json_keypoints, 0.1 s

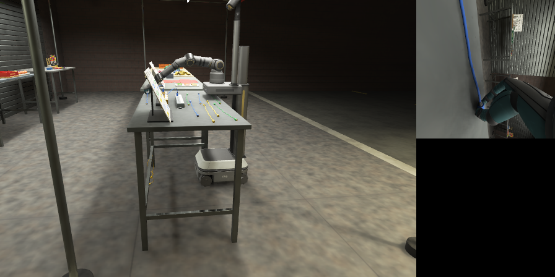R 687 -118 831, 4 -64 -77, 100 7 0, 2, tips 13 28 104, 13 49 105, 6 36 60. Base. Camera 526 2427 1203, -15 -94 -31, -99 15 2
{"arm": {"points": [681.7, -41.3, 923.5, 675.9, -118.6, 831.2, 697.7, -117.1, 831.2], "thumb": [12.9, 28.4, 103.7], "index": [13.2, 49.3, 105.1], "middle": [5.7, 36.4, 59.5]}, "base": [0.0, 0.0, 0.000]}

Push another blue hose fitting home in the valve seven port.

{"arm": {"points": [681.5, -41.6, 922.2, 676.3, -118.7, 829.9, 696.2, -117.4, 829.8], "thumb": [14.5, 42.3, 98.5], "index": [16.2, 33.3, 99.1], "middle": [5.7, 36.4, 56.8]}, "base": [0.0, -0.2, 0.000]}
